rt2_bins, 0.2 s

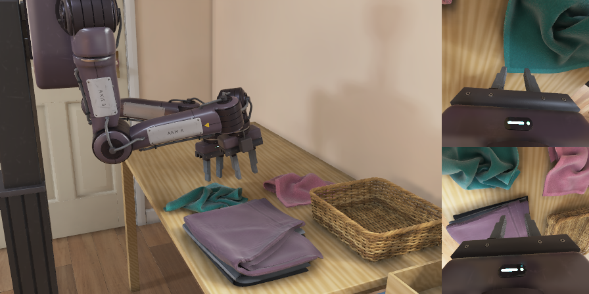R 466 -188 142, 21 0 -98, 98 0 21, 40. L 458 37 44, 2 0 -100, -96 -29 -2, 37. Base. Camera -56 -1254 623, 36 87 -33, 92 -38 1

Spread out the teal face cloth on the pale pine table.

0 128 128 128 128 128 128 163 129 127 117 128 132 132 169 128 128 128
